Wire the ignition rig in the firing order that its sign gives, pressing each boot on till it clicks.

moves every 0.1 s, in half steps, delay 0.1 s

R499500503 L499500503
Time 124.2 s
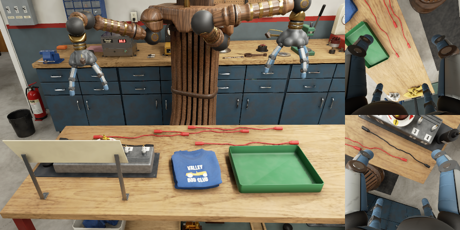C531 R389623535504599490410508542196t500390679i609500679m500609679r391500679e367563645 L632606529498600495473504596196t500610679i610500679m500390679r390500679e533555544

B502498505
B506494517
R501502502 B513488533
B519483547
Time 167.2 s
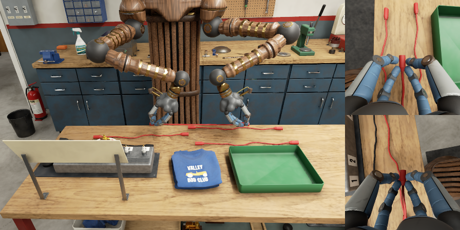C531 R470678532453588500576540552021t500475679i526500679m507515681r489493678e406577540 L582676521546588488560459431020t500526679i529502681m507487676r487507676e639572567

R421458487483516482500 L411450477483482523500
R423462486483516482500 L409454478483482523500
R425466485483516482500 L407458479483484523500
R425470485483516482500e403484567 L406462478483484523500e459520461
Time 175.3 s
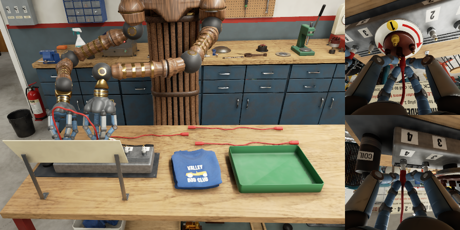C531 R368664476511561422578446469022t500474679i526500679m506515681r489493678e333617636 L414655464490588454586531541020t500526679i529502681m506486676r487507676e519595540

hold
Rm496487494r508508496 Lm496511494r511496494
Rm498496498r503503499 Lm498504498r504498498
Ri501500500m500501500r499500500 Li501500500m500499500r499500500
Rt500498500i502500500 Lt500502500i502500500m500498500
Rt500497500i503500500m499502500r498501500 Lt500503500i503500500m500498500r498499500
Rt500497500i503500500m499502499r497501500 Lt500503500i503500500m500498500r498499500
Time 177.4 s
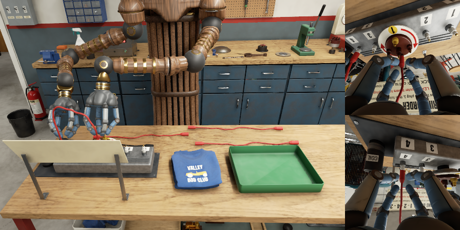C531 R367660486511563423579448468032t500474679i526500679m500526679r474500678e332615644 L417648471490589455587530539031t500526678i525500678m500475678r475500677e523594539

R524486553516482521500e478420469 L575470551513518486500t500491496i486500493m500515493r514500493e549488486
R532492539520478523500 L583486545515522482500t500507504i511500506m500489506r489500506e551494489
R534496531522476522500t500498501 L584494542515522482500
R533498525520476523500 L580500539516522484500
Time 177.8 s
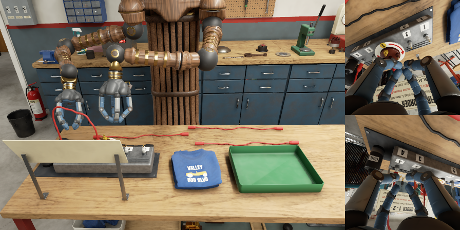C531 R372658497511573432589463474030t500475679i525500679m500525679r475500678e328601647 L433642481494592462594518529019t500521676i518501675m500482675r482500675e537591535

R534500522520478523500 L576504540518522483500
R534500522520478523500 L573506539517522481500
R533502521520478523500 L572508537517522481500e527500498
R531504522522478522500 L569512536515522482500e527498498
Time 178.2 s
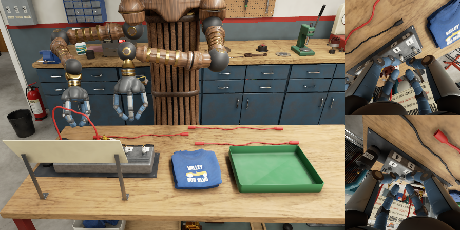C531 R379659502507584446597483486032t500474679i525500679m500525679r474500678e326585638 L449642489500596473599504514032t500526679i525501679m500474679r475500679e549592533

R531504522522478522500 L567514536515522482500e525498499
R530506520520478523500 L565516537515522482500e526476497
R530508520520478523500 L563516538515520482500e526466497
R528510521520480523500 L560518537515520482500e520466498
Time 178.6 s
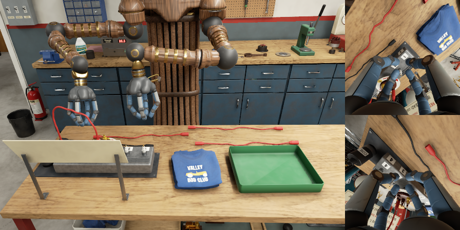C531 R385660507500592460600500502032t500474679i525500679m500525679r474500678e328572625 L464645496509598481599490497032t500526679i525501679m500474679r475500679e559589532

R528510521520480523500 L558522536518522483500e513470499
R526514522520478523500 L555524535518522483500e511464498
R526516522520478523500 L553528536516522484500e507474500
R525516523520478523500 L549530537513522483500e502486499
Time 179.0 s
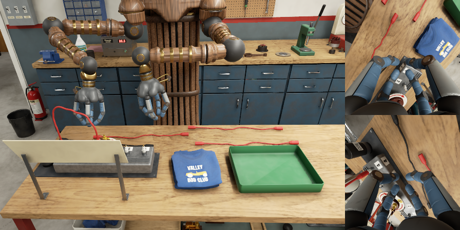C531 R390663511490596473597516519032t500474679i525500679m500525679r474500678e332563611 L477651504519598490596479479032t500526679i525501679m500474679r474500679e566580532

R524516521520478523500 L545532539513522483500e496480500
R525522523520480523500 L543540540515520482500e493496500
R521520520518480524500 L539536535516520484500e487512498
R522526522520478523500 L536546539516522484500e487526498
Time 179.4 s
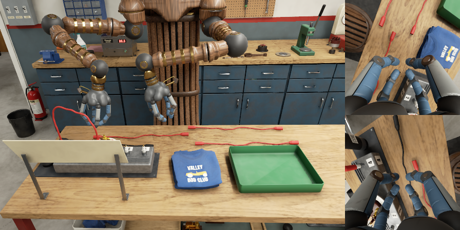C531 R395667516476596485588528538032t500474679i525500679m500525679r474500678e339558597 L487658511530595495587470461032t500526679i525501679m500474679r474500679e568574532

R519528521520478523500 L534548538513522483500e477514497
R517528522520480523500 L528548537513522483500e471500498
R517530522520480523500 L524552537514520485500e466510497
R516530521516480521500 L519552537513518486500
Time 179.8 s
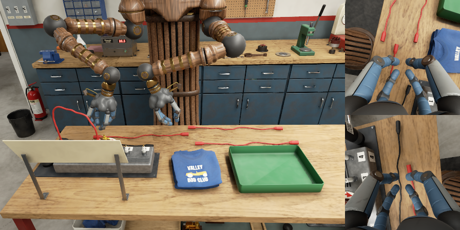C531 R398673521462592495575534556032t500474679i525500679m500525679r474500678e348557583 L494668519542591499575465444032t500526679i525501679m500474679r474500679e566575532

R513528518514484517500 L515546530511516487500
R508524518512488514500 L510540526508514491500
R505518513509490511500 L505532520507510492500
R505512509505492509500 L502522515504506495500
